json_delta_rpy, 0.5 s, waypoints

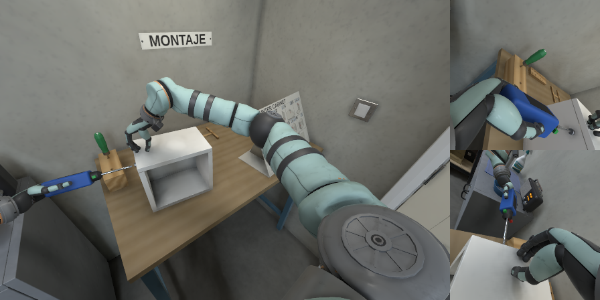R 605 -127 232, 0 0 -100, 64 77 0, 17, tips 13 25 104, 20 55 105, 5 55 105. L 634 79 179, -14 -99 -2, -86 11 50, 37, tips 15 -12 104, 18 -62 105, 3 -61 105. Base. Head -38 35. Camera 94 -54 582, 61 -50 -61, -61 -79 4

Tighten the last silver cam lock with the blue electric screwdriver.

{"right": {"position": {"x": -0.6, "y": -0.4, "z": -15.7}, "rotation": {"roll": -0.1, "pitch": 0.1, "yaw": 0.0}, "grip": 0.17, "thumb": {"thumb_x": 0.9, "thumb_y": 3.5, "thumb_z": -0.7}, "index": {"index_x": -0.2, "index_y": -1.0, "index_z": -0.3}, "middle": {"middle_x": 0.0, "middle_y": -1.0, "middle_z": 0.0}}, "left": {"position": {"x": -1.2, "y": -0.1, "z": -0.3}, "rotation": {"roll": -1.0, "pitch": 0.1, "yaw": 0.6}, "grip": 0.27, "thumb": {"thumb_x": 1.9, "thumb_y": -17.1, "thumb_z": -3.0}, "index": {"index_x": 0.0, "index_y": 15.0, "index_z": -3.8}, "middle": {"middle_x": 0.5, "middle_y": 8.6, "middle_z": -2.9}}}
